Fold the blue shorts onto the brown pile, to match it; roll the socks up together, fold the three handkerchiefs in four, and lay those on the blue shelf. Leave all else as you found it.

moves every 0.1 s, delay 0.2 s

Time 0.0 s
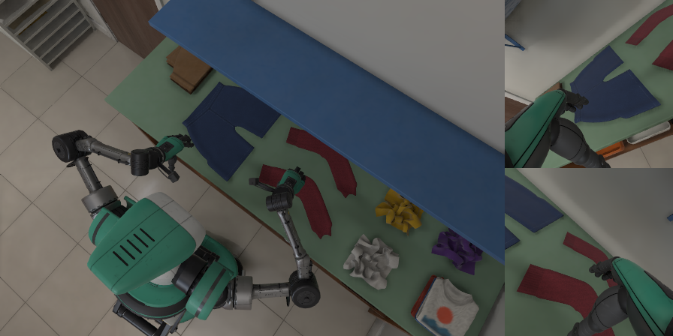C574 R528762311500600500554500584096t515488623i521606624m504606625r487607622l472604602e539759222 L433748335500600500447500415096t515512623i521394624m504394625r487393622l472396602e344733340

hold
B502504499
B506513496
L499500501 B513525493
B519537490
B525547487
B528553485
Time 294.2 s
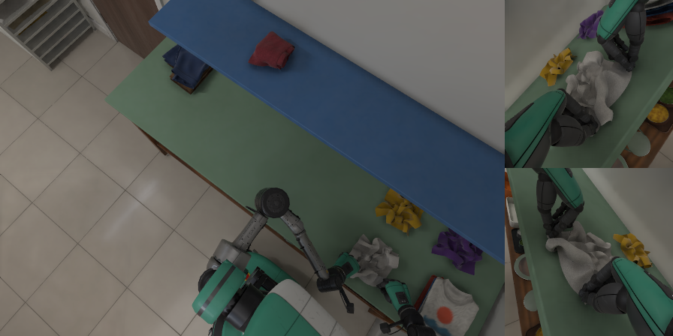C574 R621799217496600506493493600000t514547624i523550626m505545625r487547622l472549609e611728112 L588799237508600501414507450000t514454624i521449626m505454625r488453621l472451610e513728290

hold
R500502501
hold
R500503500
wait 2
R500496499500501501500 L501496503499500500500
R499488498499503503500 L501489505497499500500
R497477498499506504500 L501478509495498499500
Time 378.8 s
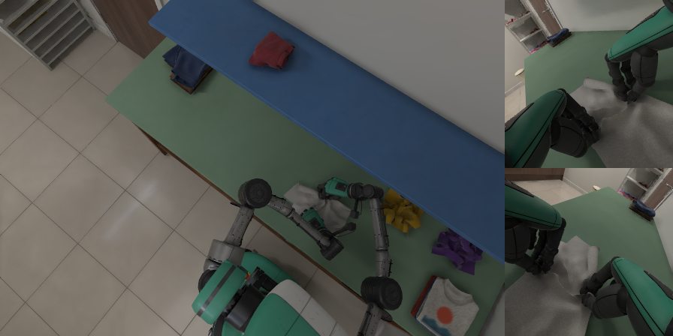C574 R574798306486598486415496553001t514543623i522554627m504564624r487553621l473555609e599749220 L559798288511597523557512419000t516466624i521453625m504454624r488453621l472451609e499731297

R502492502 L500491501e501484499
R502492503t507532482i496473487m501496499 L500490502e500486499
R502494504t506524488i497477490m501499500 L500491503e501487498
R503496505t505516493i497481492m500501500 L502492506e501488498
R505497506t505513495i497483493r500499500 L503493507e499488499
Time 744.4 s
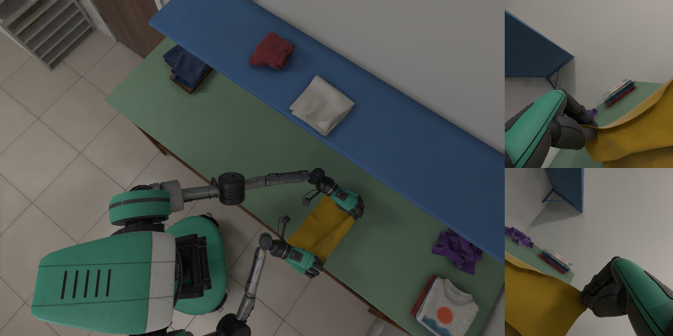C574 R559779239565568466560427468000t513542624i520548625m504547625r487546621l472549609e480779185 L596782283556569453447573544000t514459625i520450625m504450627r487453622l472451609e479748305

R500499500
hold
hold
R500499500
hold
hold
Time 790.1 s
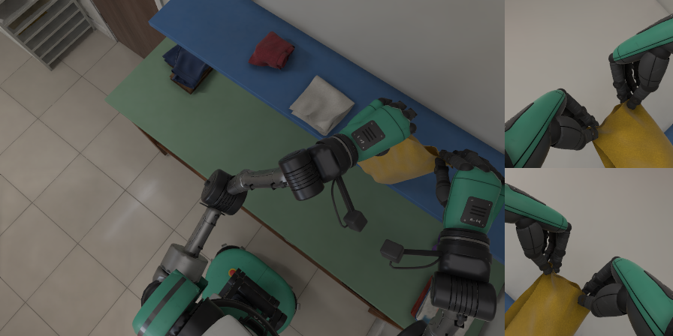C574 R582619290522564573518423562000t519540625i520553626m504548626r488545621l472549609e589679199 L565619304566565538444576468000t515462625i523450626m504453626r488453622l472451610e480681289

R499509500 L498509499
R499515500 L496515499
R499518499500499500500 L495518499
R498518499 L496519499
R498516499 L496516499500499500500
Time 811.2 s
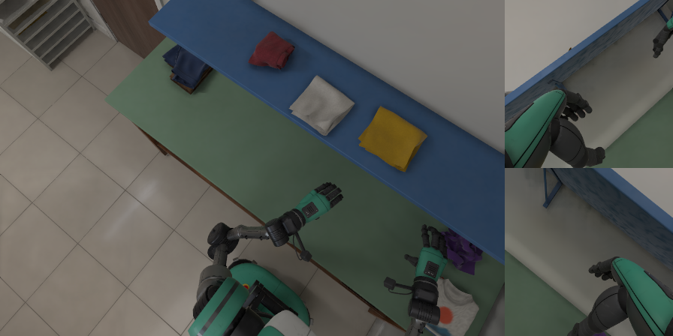C574 R632742257523585548538447576096t515488623i521604625m504606625r488606621l472605602e611775156 L559734292553577535436564457060t515491624i521416626m504416625r487415622l472413609e469782264

R540524504491504504500 L488518513497499505500
R540524504491504504500 L488518513496498505500
R540524504491504505500 L487518513496498505500
R540524505490504505500 L487519514496498505500
R541525505490504506500 L487519514497498505500
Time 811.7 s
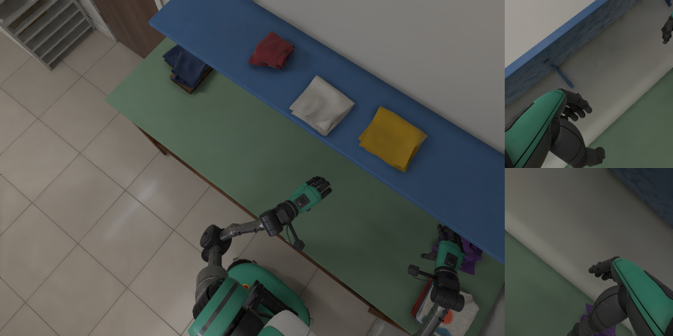C574 R653755258518593532547463580096t515488623i521604625m504606625r488606621l472605602e614771158 L553744299546583532432556452060t515491624i521416626m504416625r487415622l472413609e462783262

R540525506491504506500 L487520513497498505500
R539526506491504505500 L487519512497497505500
R537527507491505505500 L487519512496497505500
R535528507491505504500 L488518510496498505500
R529528507492504504500 L489517509497499504500
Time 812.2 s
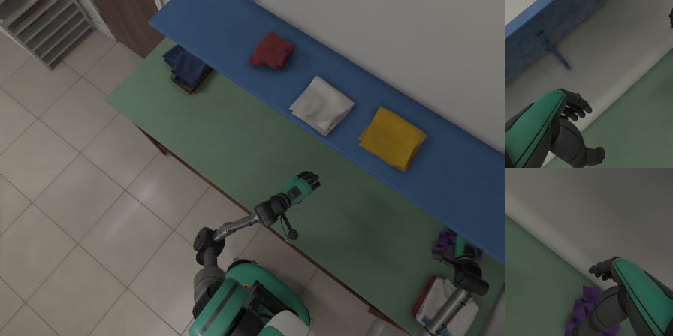C574 R673768260508599515555483582096t515488623i521604625m504606625r488606621l472605602e617762168 L546754306537589528430547446060t515491624i521416626m504416625r487415622l472413609e455784260

R523526507494503503500 L491514508497499503500
R516521505496502502500 L494511505498499503500
R511515504497502501500 L496507503499499502500
R506508502 L498504501499499501500
hold
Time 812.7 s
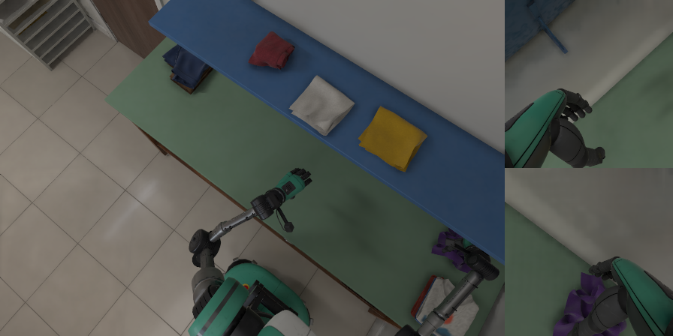C574 R687783263499600501561499579096t515488623i521604625m504606625r488606621l472605602e616747183 L541763310530592524428538442060t515491624i521416626m504416625r487415622l472413609e451784258

hold
hold
R500500500t500499500i500503499
Rt500493498i500510496m500505498r500502499
Rt500485492i500516491m500513492r500509496l499504497
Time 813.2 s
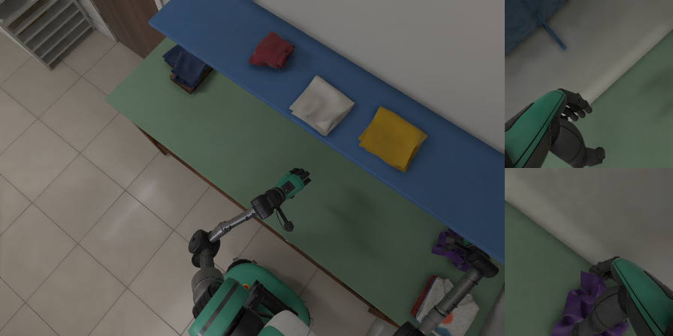C574 R688784263500600500562500579096t515488623i521604625m504606625r488606621l472605602e615746184 L540763310529593523428537441060t515491624i521416626m504416625r487415622l472413609e451784258

Rt501480487i500519487m500516489r500517490l499509494
Rt499483487i500516486m500515488r500518487l498516486
Rt499490491m500511491r500511491l498516485
Rt500495494m500508493r500508493
Rt500498497r500505496l499505494
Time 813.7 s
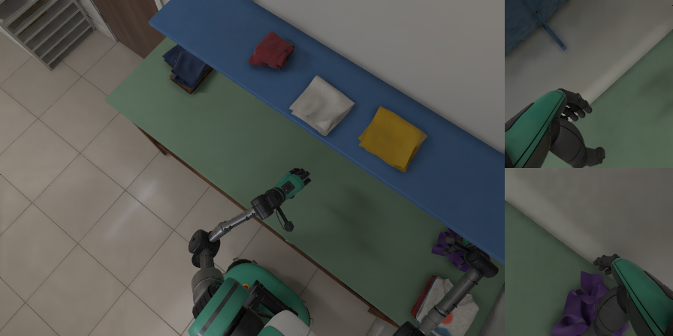C574 R688784263500600500562500579096t516469612i521625613m504622614r488622612l471614595e615746184 L540763310529593523428537441060t515491624i521416626m504416625r487415622l472413609e451784258

Rm500502499
R500501500t500506506i500495505m500494506r500495504l502496505
R501503500t500511509i500490509m500489509r500495504l503492509
R502505500500501500500t500504504i500499501m500499500r500495504l501496505
R502507500500502500500t500498499i500498501m500499501r500499501
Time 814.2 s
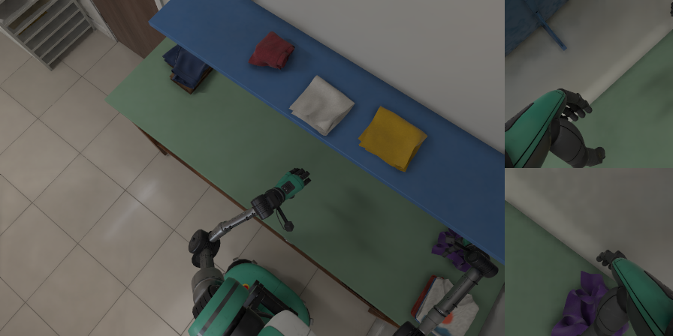C574 R688785263500600500562500579096t515465607i521628608m504629610r487629606l470624584e615746184 L540763310529593523428537441060t515491624i521416626m504416625r487415622l472413609e451784258

R502509500500502500500t500500501i500496502m500497502r500496504l500498502
R502510500500502500500t500502502i500495504m500495504r500496504l501497503
R503509500500502499500t500504502i500496503m500496503r500496503
R503508500500502499500t500503502i500501500m500501500
R502507500t500504502i500498501m500499501
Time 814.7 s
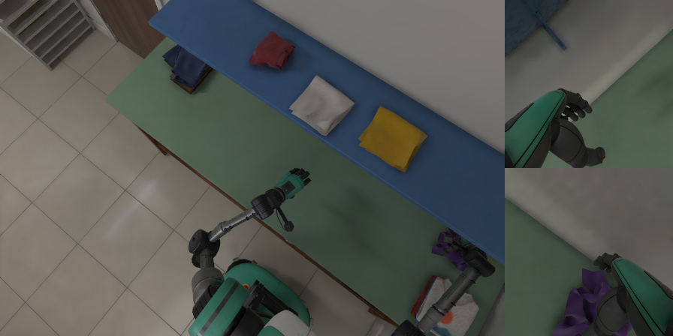C574 R689789263499600500564500577096t515471613i521620615m504621616r488622612l471618592e615745185 L540763310529593523428537441060t515491624i521416626m504416625r487415622l472413609e451784258

R501504500500501500500t500499499i500499500
R501502500t500499499i500498501
Rt500505502i500496502m500497501
Rt500501500i500501499m500499500
Rt500500501i500502499m500501499
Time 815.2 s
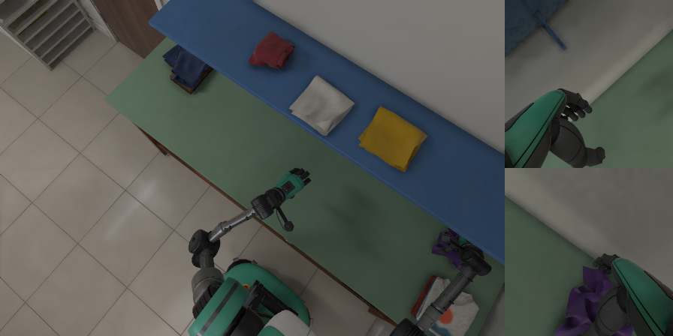C574 R690792263500600500566500575096t515473614i521618616m504620617r488620613l472617593e614745186 L540763310529593523428537441060t515491624i521416626m504416625r487415622l472413609e451784258

Rt500498499m500502499
Ri500501500m500501500
hold
R500501499
R500503499
R500506500
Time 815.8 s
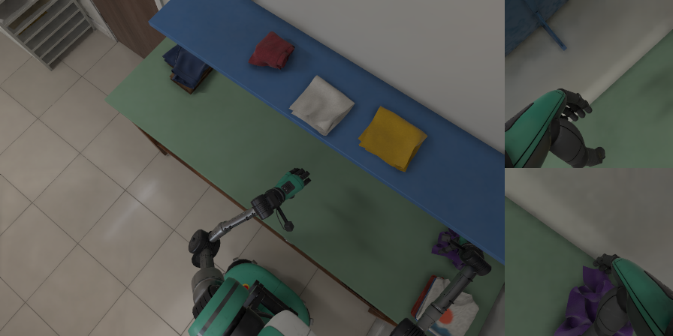C574 R690792263500600500566500575096t515474615i521620616m504620617r488620613l472617593e614744187 L540763310529593523428537441060t515491624i521416626m504416625r487415622l472413609e451784258

R500509500
R500511500
R500511501
R500510501
R500509500500501500500
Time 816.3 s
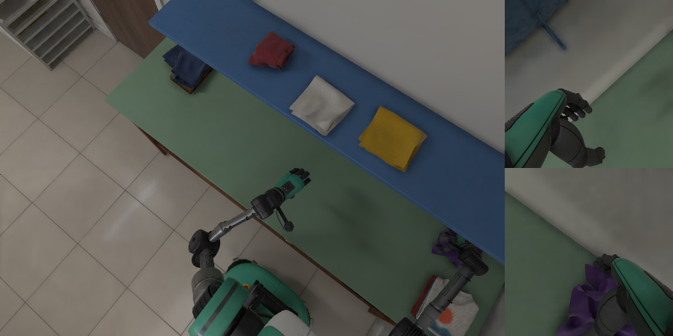C574 R691797263500600500566500575096t515474615i521619616m504620617r488620613l472617593e613744188 L540763310529593523428537441060t515491624i521416626m504416625r487415622l472413609e451784258

R500507499
R499505500
R499504500
hold
hold
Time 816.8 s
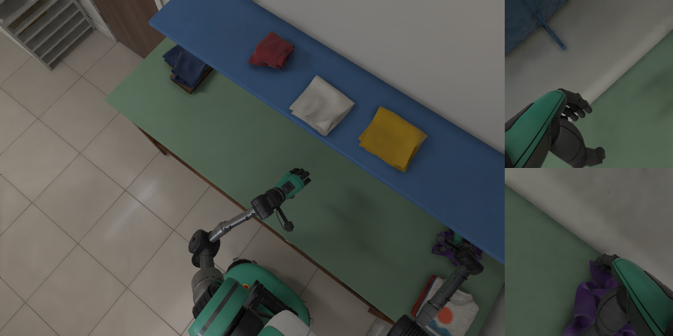C574 R690800263500600500566500575096t515474615i521619616m504620617r488620613l472617593e613742189 L540763310529593523428537441060t515491624i521416626m504416625r487415622l472413609e451784258

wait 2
R500501499
R500502499
R499504499
hold
R499505499
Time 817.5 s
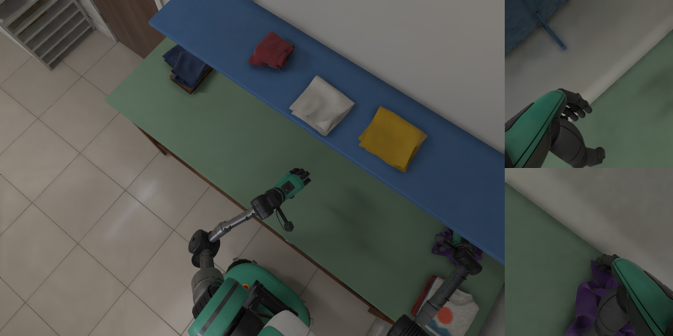C574 R690801263500600501566499575096t515474615i521619616m504620617r488620613l472617593e612743189 L540763310529593523428538441060t515491624i521416626m504416625r487415622l472413609e451784258

Rm501500500
hold
R499505499
Rt500500501
Rm501501501
hold
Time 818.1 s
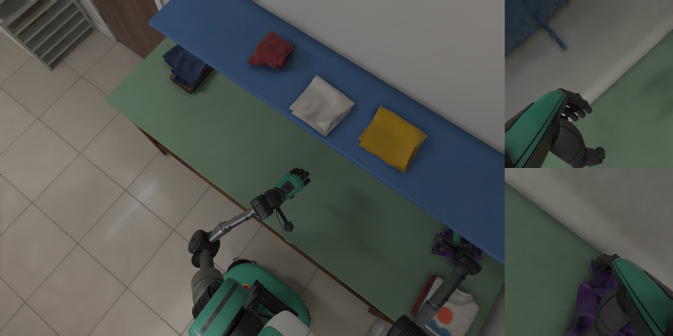C574 R690801263501600501566499575096t515474615i521619616m504619616r488620613l472617593e612743189 L540763310529593523428538441060t515491624i521416626m504416625r487415622l472413609e451784258

Rt500501500
hold
R497506500
R495506502
R491506505
R490506506
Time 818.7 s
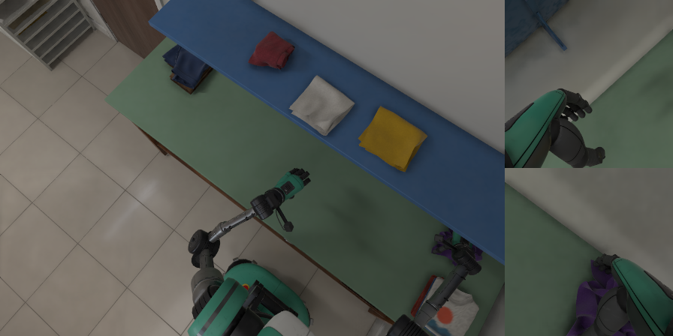C574 R690801263501600501567499575096t515474615i521619616m503620617r488620613l472617593e612743189 L540763310529593523428538441060t515491624i521416626m504416625r487415622l472413609e451784258

R493506504499499502500t505500500m503499501 L500500501
Rt505500500
Rm505497502
Rt504500500
Rt504501501
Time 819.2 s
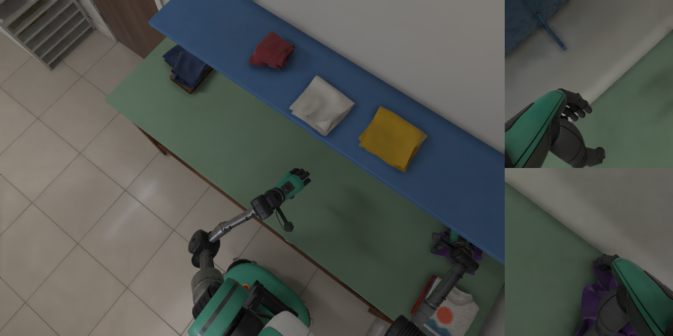C574 R688801265501600500566499575096t514474615i521619616m502622616r488620613l472617593e612746189 L540763310529593523428538441060t515491624i521416626m504416625r487415622l472413609e451784258

Rm506497502
R496505501t503501501m506496502
R495502500499499501500
R495499500m505496502
R497497498500499501500t500501500
R498495497500499501500t498500500m502496502
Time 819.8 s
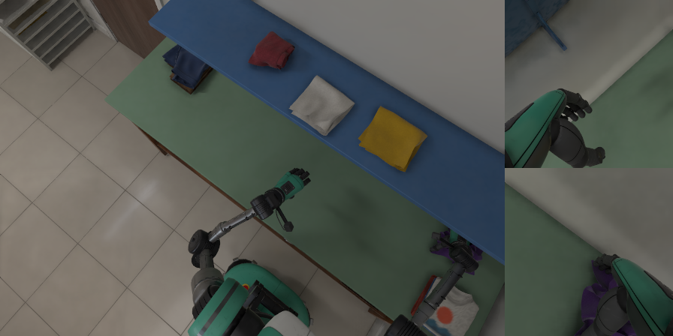C574 R688801265501600501566499575096t517474615i521619616m505621617r488620613l472617593e612747188 L540763310529593523428538441060t515491624i521416626m504416625r487415622l472413609e451784258

R502496494500499500500m500498500
R506498494t498499500m497501499
R505503495
R502505498m497502499
R500506499
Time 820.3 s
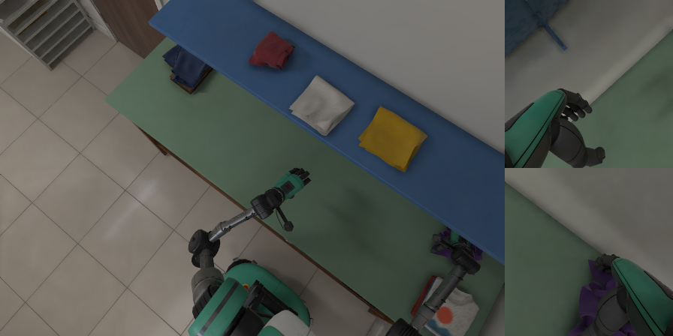C574 R688800264501600501565499576096t516475616i521619616m507617618r488620613l472617593e613750185 L540763310529593523428537441060t515491624i521416626m504416625r487415622l472413609e451784259

R500505500
Rm499501500
Rt500501500m499502500
hold
hold
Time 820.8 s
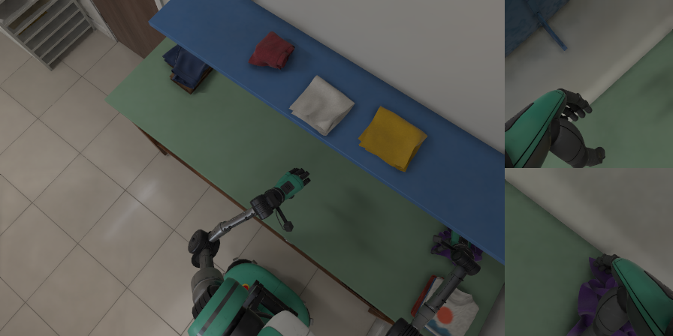C574 R689801263501600501565499576096t515474615i521619616m505618617r488620613l472617593e613749186 L540763310529593523428538441060t515491624i521416626m504416625r487415622l472413609e451784258

Rt500501500
R501505499m499502500
R501506499m498503500
hold
R500506500
R500507500
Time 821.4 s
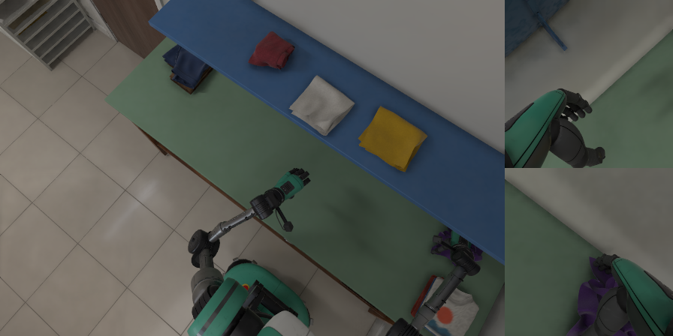C574 R689801263501600501565498576096t515474615i521619616m504620617r488620613l472617593e613749186 L540763310529593523428538441060t515491624i521416626m504416625r487415622l472413609e451784258

hold
Rm499501499
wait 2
Rm499501500
Rt500501501
hold
Rm499501501
R497507501
R494507502m500501501
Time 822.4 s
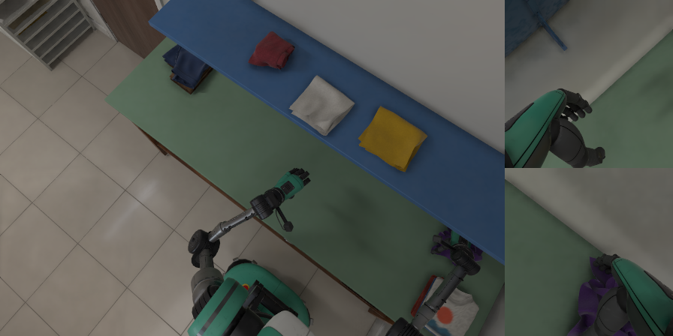C574 R689801263501600501565499576096t515474615i521619616m504620616r488620613l472617593e613749186 L540763310529593523428538441060t515491624i521416626m504416625r487415622l472413609e451784258

R490508505501500500500
R487508507t504501500
R485508508t508501501m502499500
R484508509t512500501
R484507511t514500501m502498500
